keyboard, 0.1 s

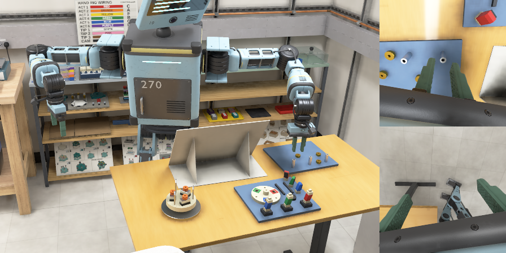R -548 850 1652, -1 100 0, -55 -1 84, 110. L 511 949 1684, 0 100 0, -100 0 -7, 27. Base. Camera 1074, 1 45 89, 100 -2 0

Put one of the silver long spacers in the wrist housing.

L> a2 f10 w4
